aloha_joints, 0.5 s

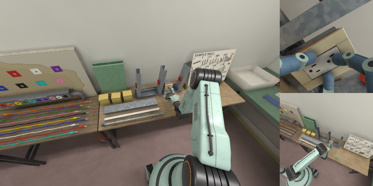R joints 27 66 114 -28 -93 59, 568 -182 98, 100 1 -2, 1 -86 51, 29, tips 0 -25 143, 16 9 143, -19 15 143. Torso joints 311. Base. Head -12 50. Camera 39 195 759, 63 -13 -76, -21 -98 0
[0.480, 1.149, 1.983, -0.485, -1.630, 1.037, 0.21, 0.000, -0.025, 0.143, 0.016, 0.009, 0.143, -0.019, 0.015, 0.143, 0.311, 0.000, 0.000, 0.000, -0.208, 0.874]

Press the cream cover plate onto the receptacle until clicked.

[0.515, 1.163, 2.048, -0.516, -1.726, 0.988, 0.28, 0.000, -0.031, 0.146, 0.026, 0.014, 0.145, -0.026, 0.015, 0.146, 0.311, 0.001, 0.000, 0.000, -0.208, 0.874]
